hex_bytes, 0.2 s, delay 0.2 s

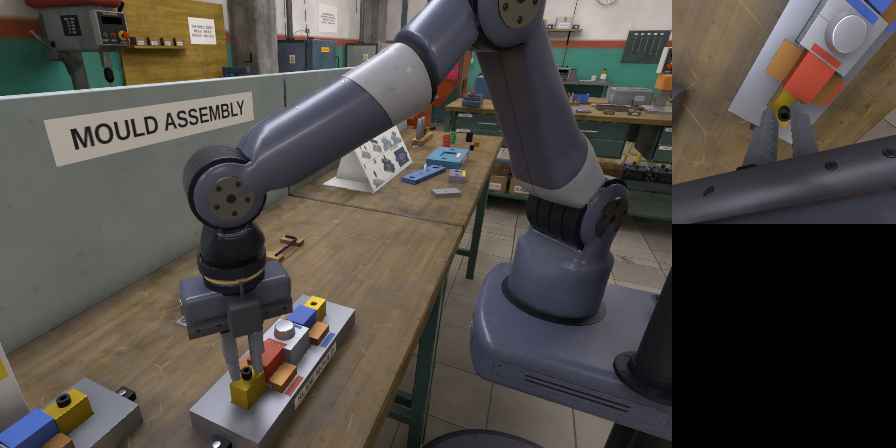R -106 344 361, 1 100 0, 91 -1 42, 16. Base. Camera 423, 0 41 91, 100 -1 0

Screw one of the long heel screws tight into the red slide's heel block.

7FD7FF7FB7F77F6252DBE800800800
